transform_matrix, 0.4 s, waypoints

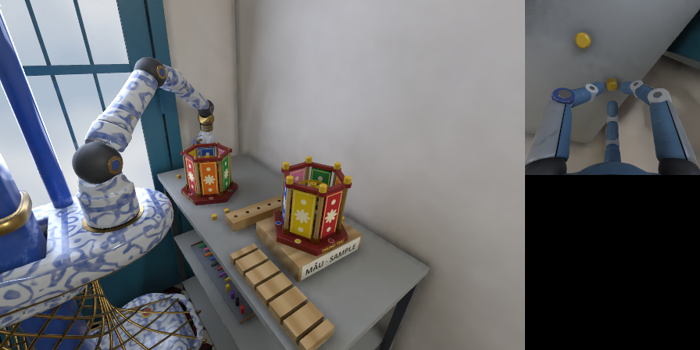R 510 341 43, -1 8 -100, 0 100 8, 28, tips 0 -22 147, 19 11 147, -19 11 147. Base. Camera 55 -745 542, 52 72 -46, 81 -58 2
matrix: -1.000 0.002 -0.008 0.510 0.001 0.997 0.082 0.341 0.008 0.082 -0.997 0.043; gripper: 0.028; thumb: 0.000 -0.022 0.147; index: 0.019 0.011 0.147; middle: -0.019 0.011 0.147
base: 0.000 0.000 0.000

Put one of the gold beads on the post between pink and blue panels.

matrix: -1.000 0.002 -0.008 0.509 0.001 0.997 0.082 0.341 0.008 0.082 -0.997 0.022; thumb: 0.000 -0.021 0.147; index: 0.018 0.010 0.147; middle: -0.018 0.010 0.147
